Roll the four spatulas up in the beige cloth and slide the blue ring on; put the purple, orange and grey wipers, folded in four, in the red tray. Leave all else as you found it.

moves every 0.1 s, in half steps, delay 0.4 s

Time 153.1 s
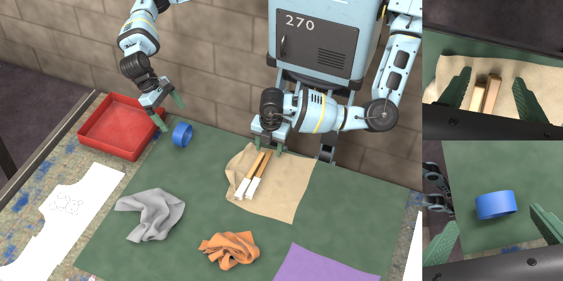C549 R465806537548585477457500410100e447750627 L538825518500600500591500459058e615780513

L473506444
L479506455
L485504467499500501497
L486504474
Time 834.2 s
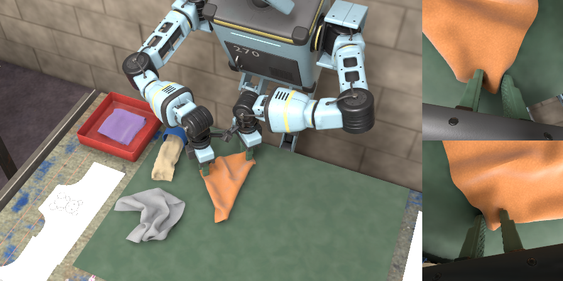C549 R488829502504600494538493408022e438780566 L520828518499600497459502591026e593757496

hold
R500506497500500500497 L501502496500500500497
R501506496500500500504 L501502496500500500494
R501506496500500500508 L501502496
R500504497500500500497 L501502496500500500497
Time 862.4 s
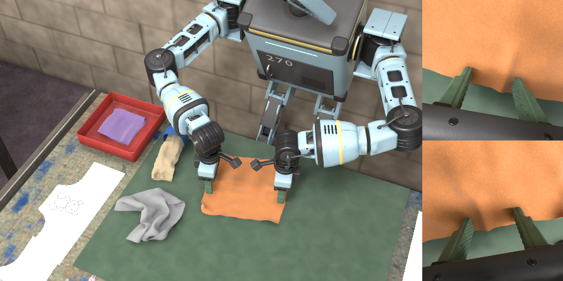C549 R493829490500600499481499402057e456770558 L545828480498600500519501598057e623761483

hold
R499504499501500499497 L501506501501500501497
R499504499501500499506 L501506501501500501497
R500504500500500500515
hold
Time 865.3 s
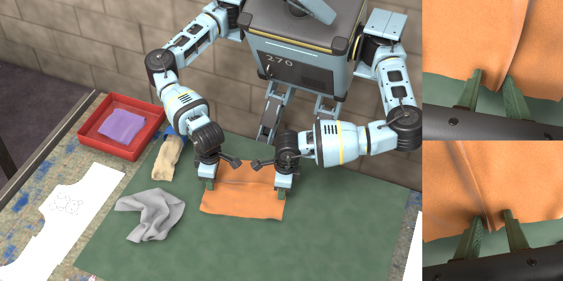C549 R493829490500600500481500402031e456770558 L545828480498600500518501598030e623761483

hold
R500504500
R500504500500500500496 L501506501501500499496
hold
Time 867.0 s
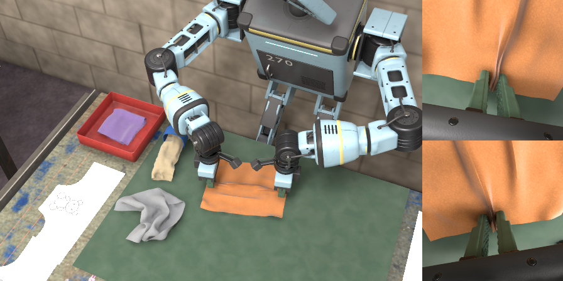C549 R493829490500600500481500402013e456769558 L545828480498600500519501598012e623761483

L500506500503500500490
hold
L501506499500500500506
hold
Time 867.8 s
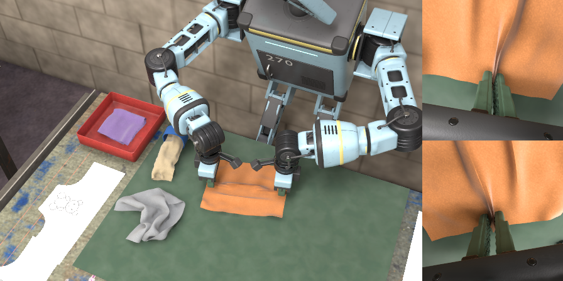C549 R493829490500600500481500402009e456769558 L545828480498600501519500598004e623761483

R500504500500500500495 L500506500500500500495
hold
hold
hold
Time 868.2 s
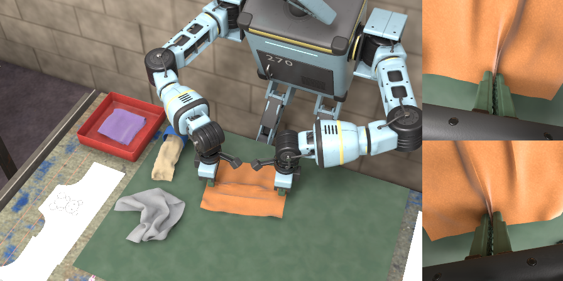C549 R493829490500600500481500402005e456770558 L545828480498600500519500598005e623761483

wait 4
R500496500 L500498500501498499500
R500490500500498497500 L501492499
R499484499 L501486499
R500482500500498497500 L500482500
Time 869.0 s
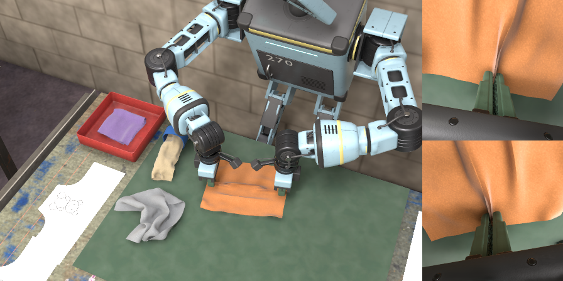C549 R494829490500600500481499402003e456770558 L545828480498600500519501598003e623761483

R500476500 L500476500
R500470500 L500468500
R500466500 L500466500501498501500e504476501
R500464500 L500466500
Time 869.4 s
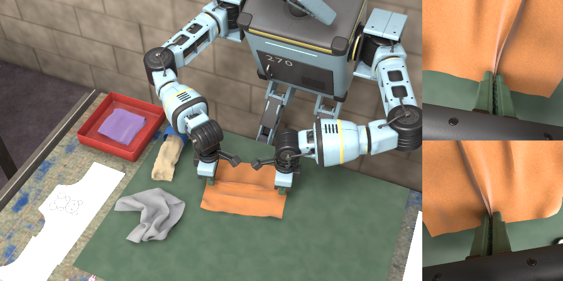C549 R493826490501600499482500402003e456769558 L546826480499600500518500598003e623760483

R500464500 L500466500
R500466500 L500464500
R500466500500500497500 L500466500
R500466500e497478503 L500466500499500501500
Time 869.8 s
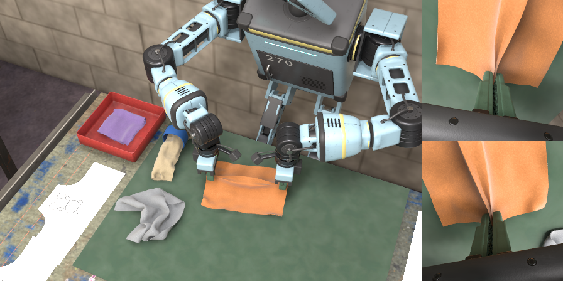C549 R493820490502600500482500402003e456766558 L546819480498600501517500598003e624756483

R500466500 L499466499
R500466500 L500466500
R500466500 L500466500
R499468501 L497468497501502501500
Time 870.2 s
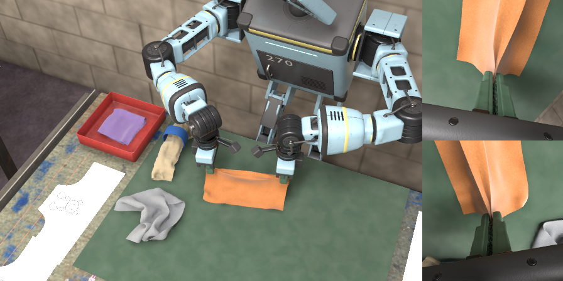C549 R493812490503600499482500402003e455763558 L546811480498600501518500598003e624753483

R496480504499508501500 L487480493500508503500
R492494509497516503500 L476494488497516503500
R490500510494518503500 L468500484494518503500
R491500513494520503500 L468500484494518503500e476494502
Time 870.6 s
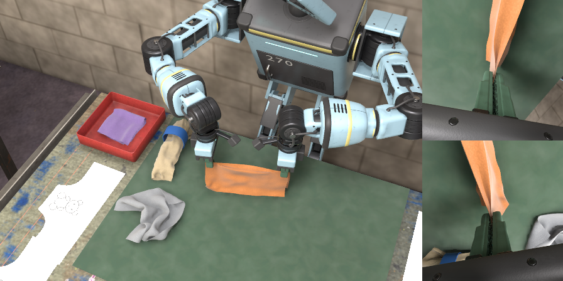C549 R493804490503600499482500402003e455758558 L546803480497600500518500598003e625749483

R491500513497520503500 L470500485496520504500
R492500512497520503500 L468500484496520504500
R490502510497520503500 L468502484496520504500
R490500510496518504500 L468498484496520504500
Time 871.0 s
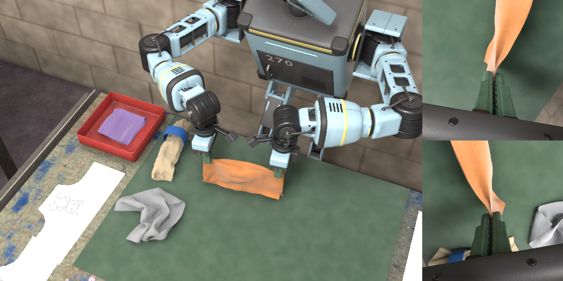C549 R492802492501600496471496404003e453757560 L540802477495600498529503596003e621749484

R491498513496518504500 L470500485494520503500
R491498513494520503500 L470500485494518503500
R489498512496520502500 L470500485496518504500
R489500512497520503500 L470500485496520504500
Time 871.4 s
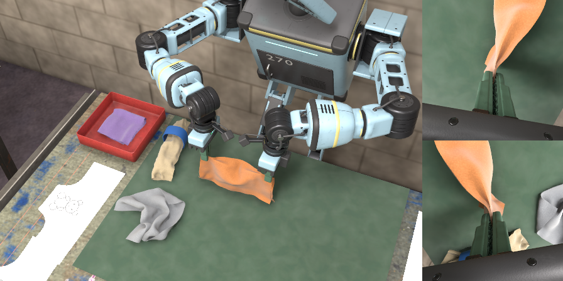C549 R490802494498600494458494409003e451756563 L534802474492600497541506591003e616749484

R492500512496520504500 L470500485496520504500
R492500512496518504500 L470498485496520504500
R489498512497518503500 L468498484494518503500
R491498513497520503500e491488513 L468498484494518503500
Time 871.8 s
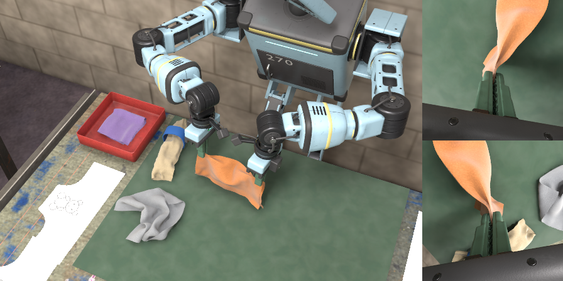C549 R487802497494599491444489418003e448756566 L526802471489599495555511583003e610750485

R491498513494520503500e491488513 L470500485496520504500
R492500512496518504500 L470500485496520504500
R490500510497520503500 L468498484496520504500
R489500512497520503500 L468500487496520504500
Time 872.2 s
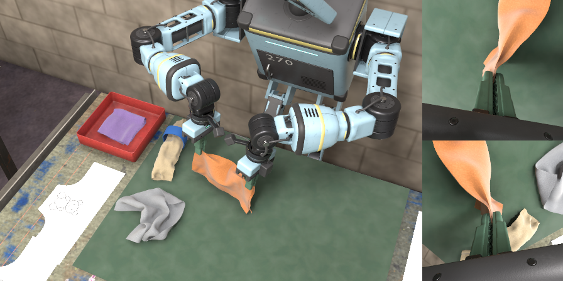C549 R485802500490599489433485427003e446756569 L519801467485599493567515573003e604751486

R491498513494520503500 L468500487494518503500e476498511
R491498513494520503500 L468498484493518504500e476496511
R491498513496518504500 L468496484495520506500
R491500513496518504500 L470500485496520504500
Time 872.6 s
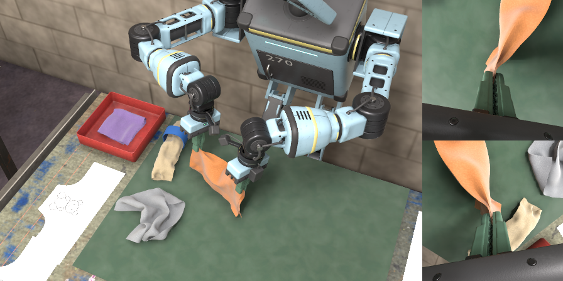C549 R483802503486598487423481439003e444754571 L513801464481598493576519562003e598753487

R489500512497520503500 L470502485494518503500
R491500513497518503500 L470500485494518503500
R495500509499512501500 L480498492497512503500
hold
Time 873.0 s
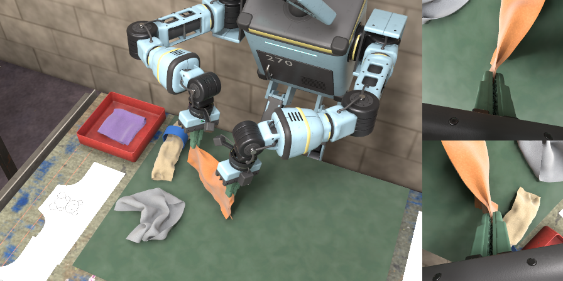C549 R481801505481597486416476451003e443754573 L506801461477597492584523549003e592753490

hold
hold
hold
hold
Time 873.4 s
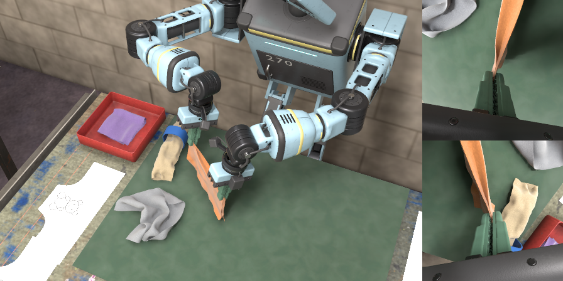C549 R479801508478597486412474461003e442754574 L501801459475597493588526539003e586754492

hold
hold
hold
hold
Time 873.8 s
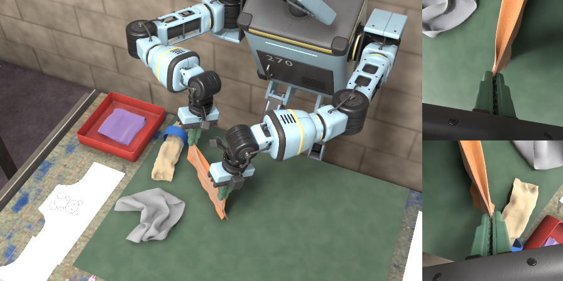C549 R480801507478597487412475461003e442754574 L501801459475596492588526539003e586754492

hold
hold
hold
hold
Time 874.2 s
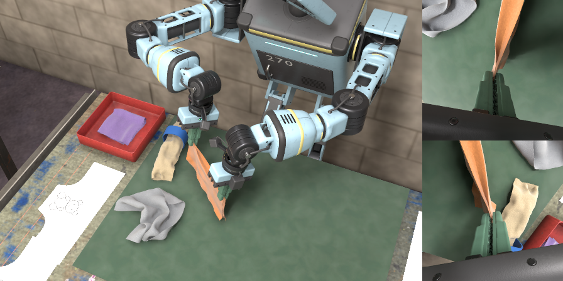C549 R480801507478597487412475461003e442754574 L501801459475596492588526540003e586754492

hold
hold
hold
hold
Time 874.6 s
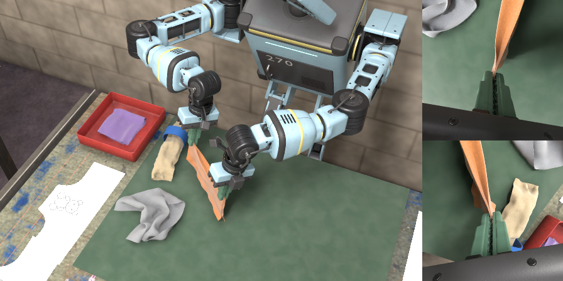C549 R480801507478597487412475461003e442754574 L501801459475596492588526540003e586754492

hold
hold
hold
hold
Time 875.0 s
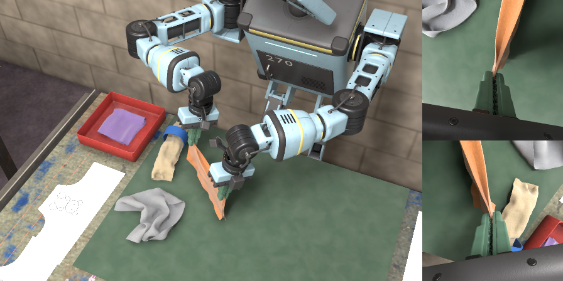C549 R480801507478597487412475461003e442754574 L501801459475596492588526540003e586754492

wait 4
R503508500497500503500 L504508501499500501500
R506516503496500507500 L509516503497500506500
R510520504497500509500 L509520503497502509500
R510518504496500507500 L509520503497502509500
R507518504497500506500 L507520504497500506500
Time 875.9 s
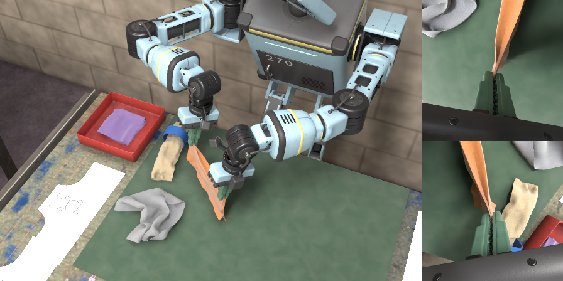C549 R480801507478597487412475461003e442754574 L501801459475596492588526540003e586754492

R507518504497500506500 L509518505497500506500
R513516507497502506500 L513514507497500506500
R519510509497500506500 L520510508497500506500
R520506508497500506500 L520508511497500506500
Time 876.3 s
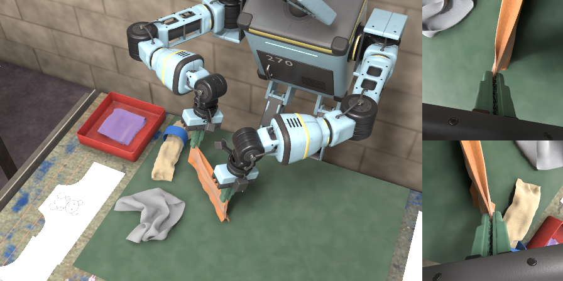C549 R481805508473595484413469461003e443755573 L503805459470595490587531538003e592757489

R520506508497500506500 L519508509497500506500e534498490
R519508509499500504500 L519506509499500504500
R519508509499500504500 L520506508499500504500
R519508509497502506500 L520508508499502504500
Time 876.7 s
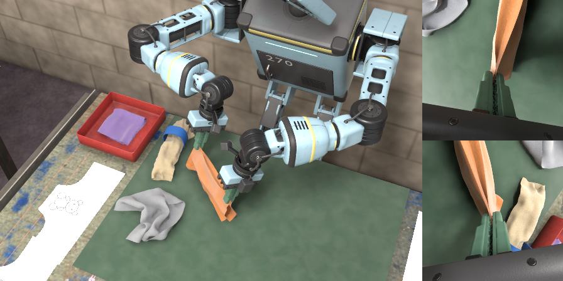C549 R483808509469594482414465462003e444757572 L505808460467594489585535538003e599759486

R520506508497500506500 L519506509497502506500
R522506509497500506500e509494487 L520506511497500506500
R519508509497500506500 L522508509499500504500
R520510508499500504500 L519510509499500504500
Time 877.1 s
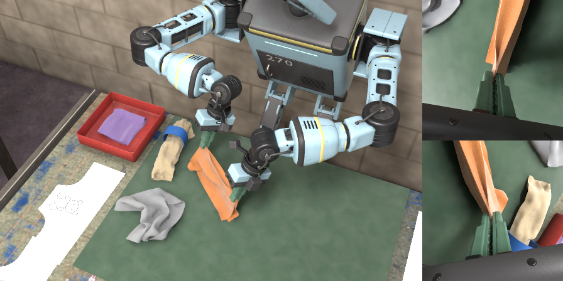C549 R488810511466592481416461462003e446757569 L510810463463592487584540538003e607759485

R520512508497500506500 L519514509497500506500
R520516511499500507500e516494482 L522518509497500506500
R522516509497500506500e519478482 L522516509499500507500
R522516509497500506500e521486481 L520516511497500509500
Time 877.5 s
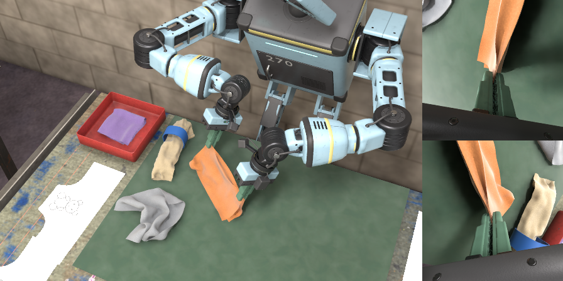C549 R493812514461590479418456463003e448757566 L514811465459590485582543537003e614760483

R522516509497500506500e522504479 L522518509496500507500
R522516509497500506500e522506479 L522516509497500506500
R519516509496500507500e525492479 L519514509497500506500
R517516508497500506500e522484482 L517516508499500504500
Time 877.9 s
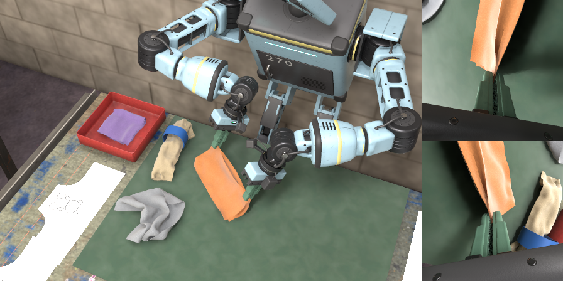C549 R497815515458588477420452464003e452755562 L519814466455588484580548536003e621762483

R516514507499502504500e521490484 L514514508499502504500
R513514507e518500487 L513516507499500504500
R511516505500500503500 L513518507
R511516505499500504500 L513514504497500503500
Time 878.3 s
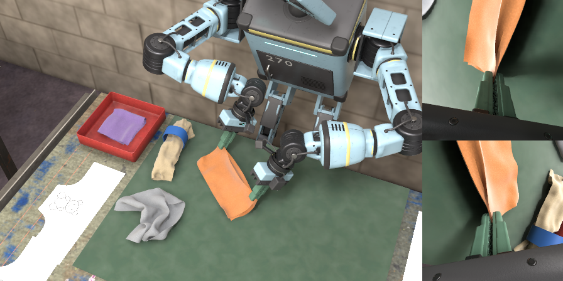C549 R502819517454585475422447465003e457755558 L523818469451585482578553535003e628765483

R513516507 L513516507
R516514507497500503500e518502487 L513516507499500504500
R513514507e521496487 L513514507
R509508503e510496493 L509508503
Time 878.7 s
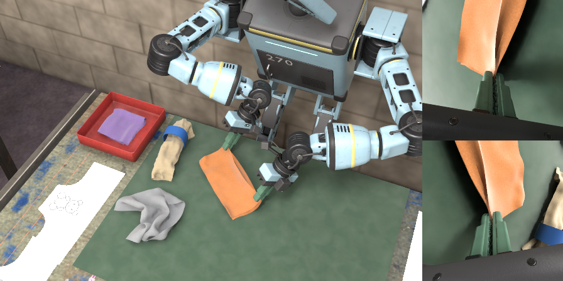C549 R505822519451584475424445466003e461754555 L526821470449584481576555534003e632767483

L501502501499500501500
hold
hold
hold
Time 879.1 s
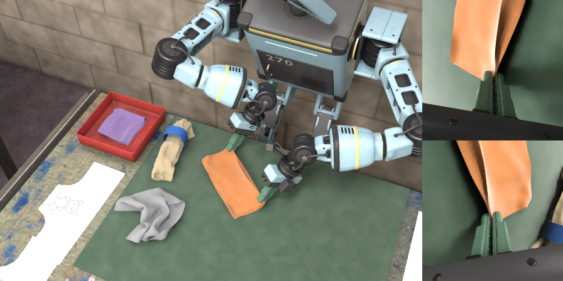C549 R508825520450582473425443467003e465755552 L529825471447582480575557534003e636769484

hold
L501500499
R499500501499500501500
L501500499
R500500500
hold
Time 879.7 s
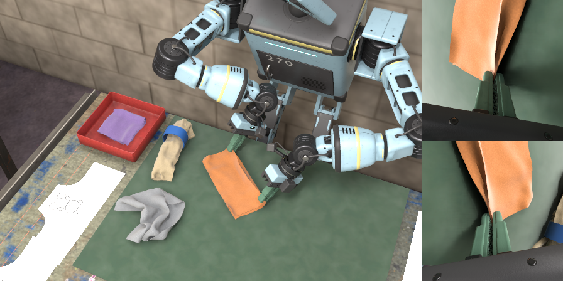C549 R508826520450582474425443467003e465755551 L530825471446582480575557533003e636770484

hold
R500500500501500499514 L500500500501500499514
R500502500501500499509 L500502500501500499509
R500502500501500499500 L500500500500500497500
R503500500503500497500 L501500501501500496504
R503500500501500496504 L501500501
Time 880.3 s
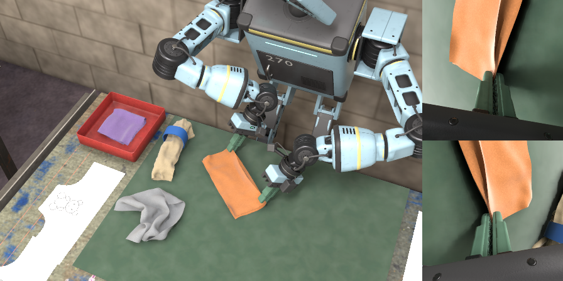C549 R508826520449582473425443467003e465755551 L530825471446582480575557533003e636770484

R501502501501500496500 L501502501503500497500e496490499
R507502504503500494500 L507502504504500493500
R513500507504500490500 L513500507505502489500
R517502508507500487500 L517502508505502486500
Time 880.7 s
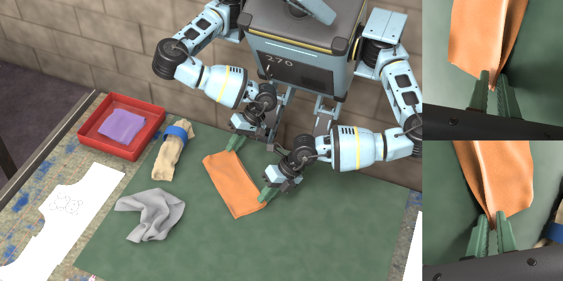C549 R509826520451583474424444466012e464755552 L530825471448583480576555534016e635769484

R517502508505500486500 L517502508505500486500
R516502507505500486500 L517504508507500487500
R516502507507500487500 L516502507507500487500
R516502507507500487500 L517502505505500486500
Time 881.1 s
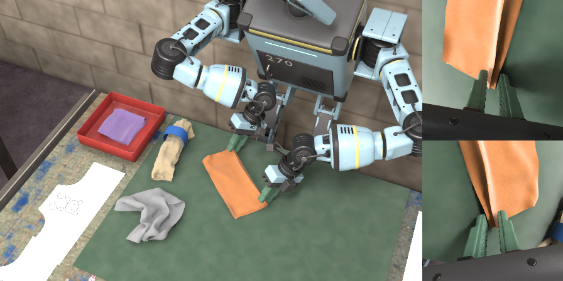C549 R510826521455586476421449465016e463756553 L532826472453586483579550535016e635767483

R516502507505500486500 L516500507505500486500
R511496505504500487500 L511494505505500489500
R507488504505500489500 L507488504504500490500
R507484504505500489500 L506486503504500490500
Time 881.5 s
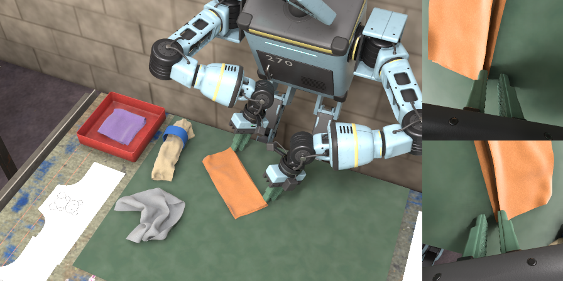C549 R514827523464591480416459463016e461758554 L535826474462591487584540537016e633765483

R504484501504500490508 L504484501505500489508
R490476493504496487500 L497476497509496487500
R476466488502492483510 L486468495512494487508
R470464485502492480500e455484545 L479462494512494487500
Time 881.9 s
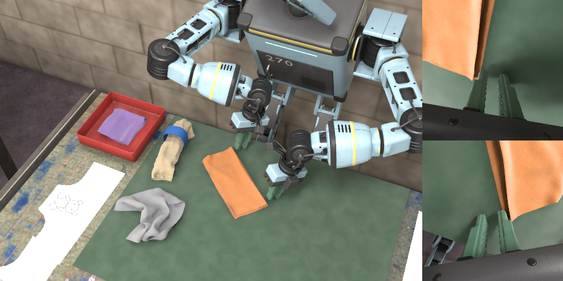C549 R517826524474595484413469461016e459759556 L538825475470595490587531539016e631763483

R470464485504492481508 L480462492512494487508
R468462484504492481500 L481462491514494485500
R473464485502492483500 L483466492512494487500e453476506
R483478492500494489500 L489480498507496493500
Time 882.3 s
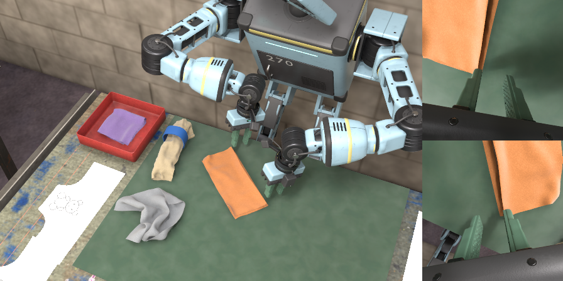C549 R515820523484598486411480458032e453757561 L538820475479598496588520542032e626760483

R494494497 L497494500
L501500499
hold
R499500499500498500503 L499500501500498500503
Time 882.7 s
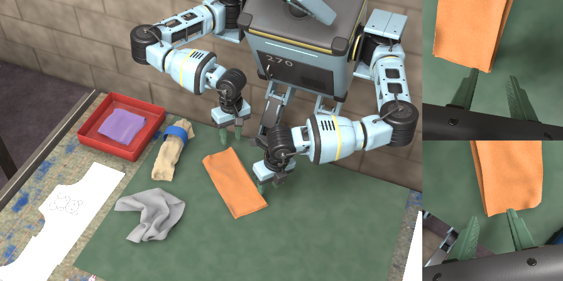C549 R508812520499599488412493452040e445755570 L533812473490599506588507548040e615755483

R490500488501488499500 L500500508501486499500
R482502475501474499500 L501502517503474500500
R481504471501468499500 L502502518503468500500
R481502471500468497500 L503502520503468500500
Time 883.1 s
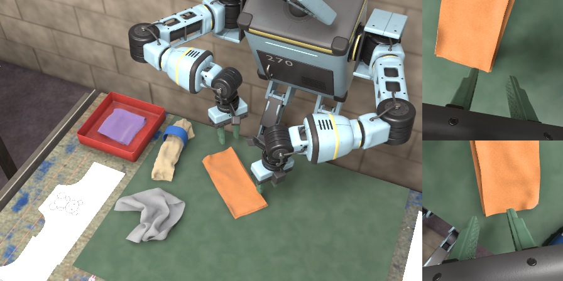C549 R507811519501599488413495451040e444755571 L533811473490599506587505548040e614755483

R479502472500468497500 L502502521501468499500
R479502472500468497504 L501502520501468499504
R481502471500468497500 L501502520503468500500
R481502471500468497506 L502502521503468500500e506494500
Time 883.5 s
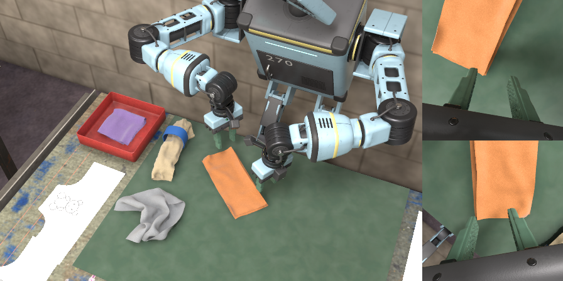C549 R505812516503599489420496440043e444757572 L533811476490599507580504560043e615755483

R478502471500468497500e505500494 L502502521503468500500e504492498
R479500472500468497500 L502500521503468500503e506494500
R479500472499468499500 L502502518503468500500e503496500
R482504472500468497503 L502504518504468498500e501494501
